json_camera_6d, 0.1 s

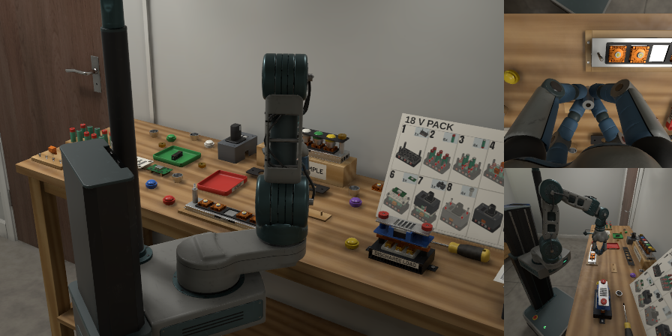R 92 52 1763, 1 91 40, -19 -40 90, 12, tips 0 -15 157, 15 0 158, 0 16 158, -15 0 158. Base. Camera 875, 0 -92 -40
{"arm": {"position": [0.092, 0.052, 1.763], "rotation": [-0.982, 0.084, -0.167, -0.186, -0.395, 0.900], "gripper": 0.012, "thumb": [0.000, -0.015, 0.157], "index": [0.015, 0.000, 0.158], "middle": [0.000, 0.016, 0.158], "ring": [-0.015, 0.000, 0.158]}, "base": [0.000, 0.000, 0.000]}

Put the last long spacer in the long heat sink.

{"arm": {"position": [0.060, 0.061, 1.746], "rotation": [-0.982, 0.077, -0.172, -0.188, -0.389, 0.902], "gripper": 0.000, "thumb": [0.000, -0.010, 0.155], "index": [0.004, 0.000, 0.153], "middle": [0.000, 0.006, 0.153], "ring": [-0.004, 0.000, 0.153]}, "base": [0.000, 0.000, 0.000]}
